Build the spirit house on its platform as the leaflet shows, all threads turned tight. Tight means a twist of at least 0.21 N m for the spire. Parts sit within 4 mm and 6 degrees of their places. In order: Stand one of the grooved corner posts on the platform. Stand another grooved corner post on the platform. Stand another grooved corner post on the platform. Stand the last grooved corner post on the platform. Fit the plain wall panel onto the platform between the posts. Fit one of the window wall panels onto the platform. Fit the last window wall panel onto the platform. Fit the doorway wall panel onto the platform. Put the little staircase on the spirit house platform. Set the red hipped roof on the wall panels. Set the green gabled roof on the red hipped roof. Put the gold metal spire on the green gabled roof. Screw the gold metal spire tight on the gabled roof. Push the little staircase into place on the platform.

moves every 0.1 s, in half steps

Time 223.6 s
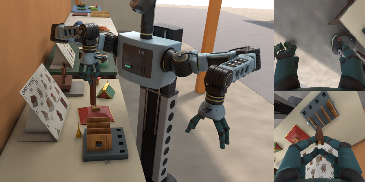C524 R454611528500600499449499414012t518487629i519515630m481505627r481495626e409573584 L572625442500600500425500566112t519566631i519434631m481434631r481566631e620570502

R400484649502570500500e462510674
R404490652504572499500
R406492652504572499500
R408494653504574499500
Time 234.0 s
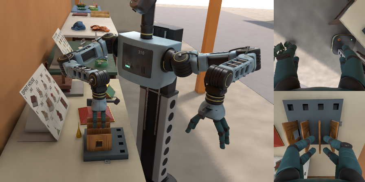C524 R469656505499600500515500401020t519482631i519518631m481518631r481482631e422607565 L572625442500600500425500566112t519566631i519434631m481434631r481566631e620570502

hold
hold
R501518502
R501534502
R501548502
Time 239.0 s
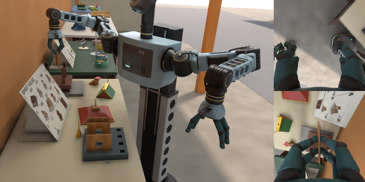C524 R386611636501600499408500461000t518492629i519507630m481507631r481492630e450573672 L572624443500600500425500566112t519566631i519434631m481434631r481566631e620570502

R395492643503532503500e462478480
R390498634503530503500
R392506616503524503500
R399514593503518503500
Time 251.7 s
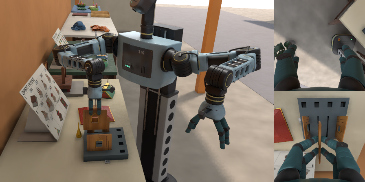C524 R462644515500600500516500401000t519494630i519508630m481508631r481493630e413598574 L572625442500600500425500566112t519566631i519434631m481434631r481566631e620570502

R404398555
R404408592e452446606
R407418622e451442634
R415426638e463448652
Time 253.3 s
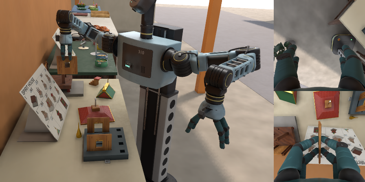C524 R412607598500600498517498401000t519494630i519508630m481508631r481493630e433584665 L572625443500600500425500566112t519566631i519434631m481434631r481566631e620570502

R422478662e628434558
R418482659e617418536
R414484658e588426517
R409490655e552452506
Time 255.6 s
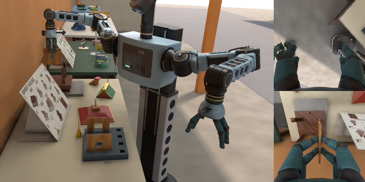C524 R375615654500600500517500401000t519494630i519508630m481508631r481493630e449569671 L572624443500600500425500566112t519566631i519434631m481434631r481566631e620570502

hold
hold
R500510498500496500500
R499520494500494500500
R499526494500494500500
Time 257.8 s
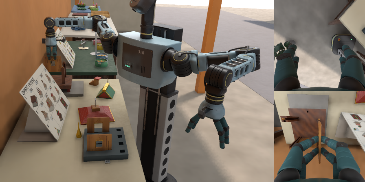C524 R375628654501600497520497402000t519494630i519508630m481508631r481493630e449572672 L572624443500600500425500566112t519566631i519434631m481434631r481566631e620570502

R502570500t500528481i500458462m500458461
R502572500
R500570500
R500562500
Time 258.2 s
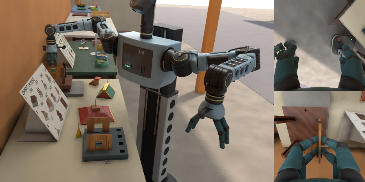C524 R375640654501600497520497402000t519494630i519508630m481508630r481493630e448574672 L572624443500600500425500566112t519566631i519434631m481434631r481566631e620570502

R500552500
R502536500
R502524500t500522487i500465474m500465473r500531478
R502512500t500508496i500486493m500486493r500512494
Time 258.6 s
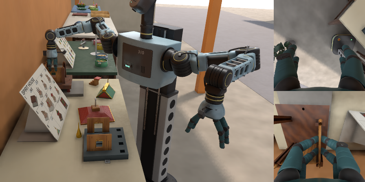C524 R375647654501600497520497402000t519493630i519508630m481508630r481493630e447575672 L572624443500600500425500566112t519566631i519434631m481434631r481566631e620570502

Rt500499500i500501500m500501500r500499500
Rt500497500i500503500m500503500r500497500
Rt500496500i500505500m500505500r500496500
Rt500491500i500508500m500509500r500491500
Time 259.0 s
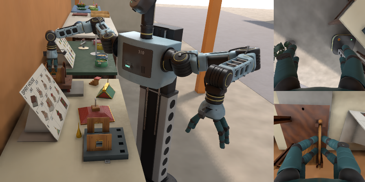C524 R375648654501600497520497402006t519490630i519512631m481511631r481489631e447575672 L572624443500600500425500566112t519566631i519434631m481434631r481566631e620570502

Rt500491500i500508500
Rt500494500i500504500m500505500r500494500
R502496500r500498500
R502482500t500500501
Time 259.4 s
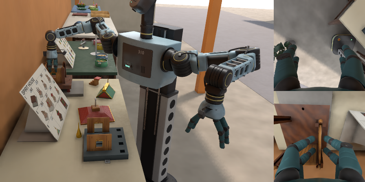C524 R375648654501600497520497402020t519482630i519518631m481518631r481482631e447575672 L572624443500600500425500566112t519566631i519434631m481434631r481566631e620570502

R502464500
R500442500
R504428499
R517428488
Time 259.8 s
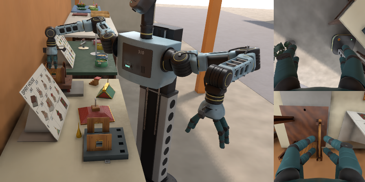C524 R375640654501600497520497402020t519482631i519518631m481518631r481482631e448574672 L572624443500600500425500566112t519566631i519434631m481434631r481566631e620570502

R535434474502500500500
R559446444504500501500
R576456415
R587468385504500501500e534488506
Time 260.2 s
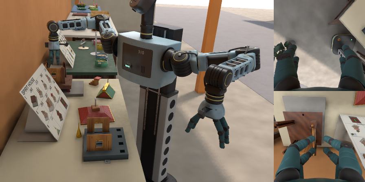C524 R382631647500600499520499402020t519482631i519518631m481518631r481482631e454570673 L572624443500600500425500566112t519566631i519434631m481434631r481566631e620570502

R588480365
R583492351
R577500344500502498500
R570508340
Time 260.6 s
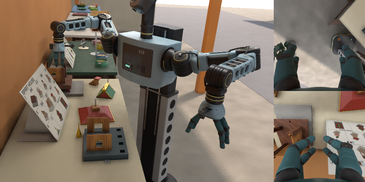C524 R395628625499600501520501402020t519482631i519518631m481518631r481482631e454569673 L572624443500600500425500566112t519566631i519434631m481434631r481566631e620570502

R564512338
R562516338
R560518336
R560520336
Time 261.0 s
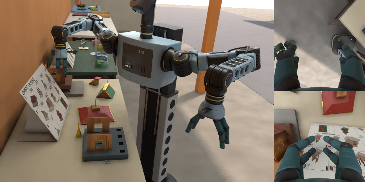C524 R405630600499600502519502402020t519482631i519518631m481518631r481482631e439571667 L572624443500600500425500566112t519566631i519434631m481434631r481566631e620570502

R560520336496502499500
R562522336
R564522336
R568524337e394618333
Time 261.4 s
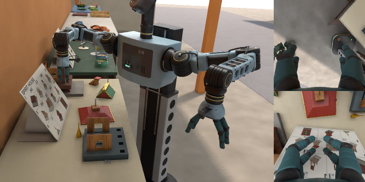C524 R414634574500600501518501402020t519482631i519518631m481518631r481482631e416586649 L572624443500600500425500566112t519566631i519434631m481434631r481566631e620570502

R571524340496502501500e421600314
R577524344
R583524345498502501500e467554313
R586524348e487532316
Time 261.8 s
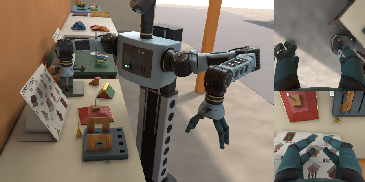C524 R425638549500600501517501401020t519482631i519518631m481518631r481482631e405601620 L572625442500600500425500566112t519566631i519434631m481434631r481566631e620570502

R589526351e501508325
R594528356e518504332
R599528361
R604530367496502501500
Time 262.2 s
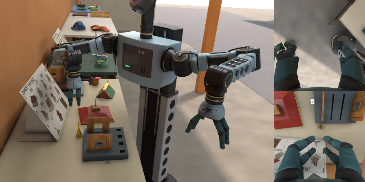C524 R439642525500600502517502401020t519482631i519518631m481518631r481482631e407603592 L572625442500600500425500566112t519566631i519434631m481434631r481566631e620570502

R610532370
R612536375
R615538382
R609542399
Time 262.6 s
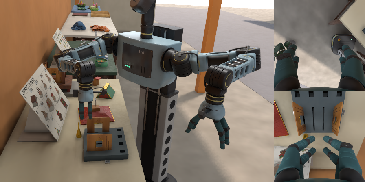C524 R457647505500600501516501401020t519482631i519518631m481518631r481482631e418605569 L572625442500600500425500566112t519566631i519434631m481434631r481566631e620570502

R598544419
R573544444
R548540464
R525528481
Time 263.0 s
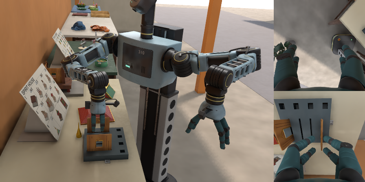C524 R470654493500600501516501401020t519482631i519518631m481518631r481482631e430607558 L572625442500600500425500566112t519566631i519434631m481434631r481566631e620570502

R510516494
hold
hold
R500500502
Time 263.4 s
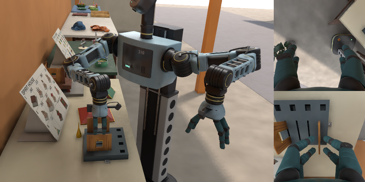C524 R471656492500600500516500401020t519482631i519518631m481518631r481482631e431608557 L572625442500600500425500566112t519566631i519434631m481434631r481566631e620570502

hold
R500508502
R499524504e502504499
R499540504e504512501
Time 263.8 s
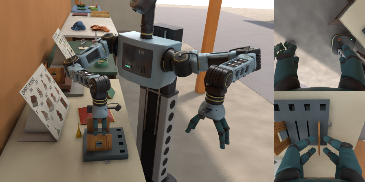C524 R471658492500600500516500401020t519482631i519518631m481518631r481482631e431608557 L572625442500600500425500566112t519566631i519434631m481434631r481566631e620570502

R499548504e503514503
R499542504t500505500i500496500m500496500r500504500
R499526504
Rt500506499i500496500m500496500
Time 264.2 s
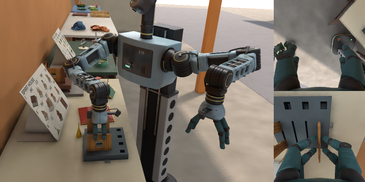C524 R471665492500600500516500401013t519486631i519515631m481515631r481485631e431610558 L572625442500600500425500566112t519566631i519434631m481434631r481566631e620570502

Rt500506499i500496500m500496500r500504500
R500500502t500505500i500496500m500496500r500504500
Rt500504500i500496500m500496500r500504500
Rt500504500i500496500m500496500r500504500
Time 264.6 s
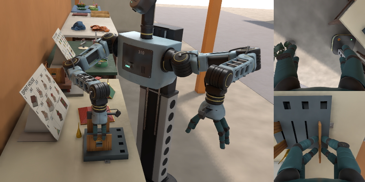C524 R471665492500600500516500401004t519491631i519511631m481511631r481489631e431611558 L572625442500600500425500566112t519566631i519434631m481434631r481566631e620570502

Rt500499500i500498500m500495500r500504500
Rt500499500i500501500m500501500r500504500
Rt500501500i500499500m500499500r500499500
Rt500514494i500481491m500482491r500517491
Rt500525486i500465477m500465476r500533477
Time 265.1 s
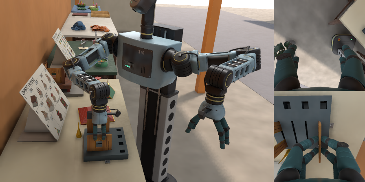C524 R471665492500600500516500401001t519493631i519510631m481509631r481492630e431611558 L572625442500600500425500566112t519566631i519434631m481434631r481566631e620570502

Rt500531478i500457463m500457463r500542464
hold
R501488504r500540465
R501472504t500529479
R499452504
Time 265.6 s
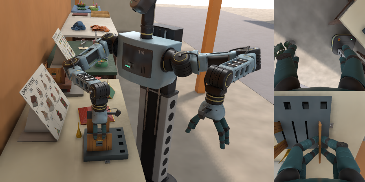C524 R471664492500600500516500401000t519494630i519509630m481508630r481493630e431610558 L572625442500600500425500566112t519566631i519434631m481434631r481566631e620570502

R497436503
R486424507
R469418517
R448412537
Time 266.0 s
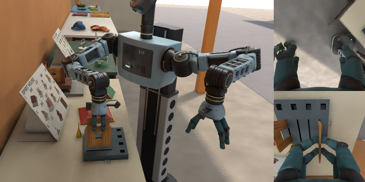C524 R470653493500600499516499401000t519494630i519509630m481508630r481493630e429606558 L572625442500600500425500566112t519566631i519434631m481434631r481566631e620570502

R427406563e432446550
R417404589e414428576
R414404611e409416595
R418410628e416414611
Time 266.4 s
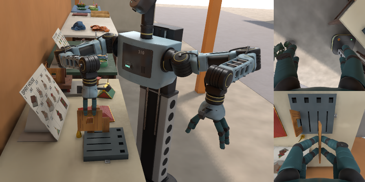C524 R458638504500600498516498401000t519494630i519509630m481508630r481493630e417597569 L572625442500600500425500566112t519566631i519434631m481434631r481566631e620570502

R421418639e424428628
R424426646
R425434651
R426440653
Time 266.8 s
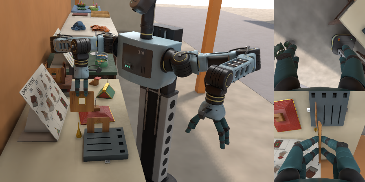C524 R445626526500600498516498401000t519494630i519509630m481508630r481493630e405587590 L572625442500600500425500566112t519566631i519434631m481434631r481566631e620570502

R427446657
R429450658
R430454660
R431458660
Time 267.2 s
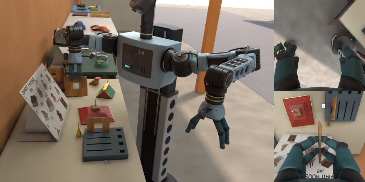C524 R434617550500600498516498401000t519494630i519509630m481508630r481493630e403586617 L572625442500600500425500566112t519566631i519434631m481434631r481566631e620570502

R430460662
R430464662504498499500
R430466664
R430470664
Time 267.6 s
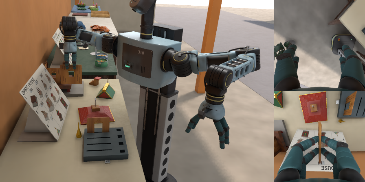C524 R422611575500600498517498401000t519494630i519509630m481508630r481493630e414584647 L572625443500600500425500566112t519566631i519434631m481434631r481566631e620570502

R430472662
R430474662e635482615
R430476662e640464593
R428480664e645440574
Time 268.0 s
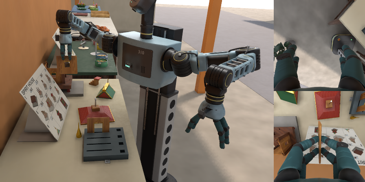C524 R411607600501600498517498401000t519494630i519509630m481508630r481493630e435582667 L572624443500600500425500566112t519566631i519434631m481434631r481566631e620570502

R427482666504500501500e638422550
R425482665e621418529
R423484665e587436513
R424486663
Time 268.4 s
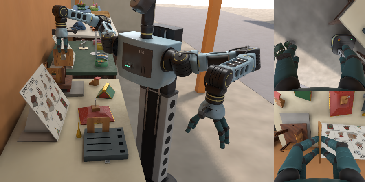C524 R399605625501600499517498401000t519494630i519509630m481508630r481493630e454571673 L572624443500600500425500566112t519566631i519434631m481434631r481566631e620570502

R422492662
R421498664
R421504664
R422512662
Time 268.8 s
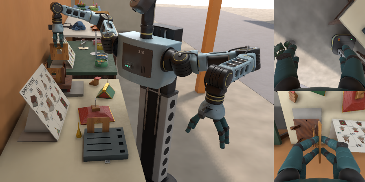C524 R387604650501600498517498401000t519494630i519509630m481508630r481493630e456570673 L572624443500600500425500566112t519566631i519434631m481434631r481566631e620570502

R420518660t500528480i500458462r500539466
R425528649503500503500
R433536632
R448544605
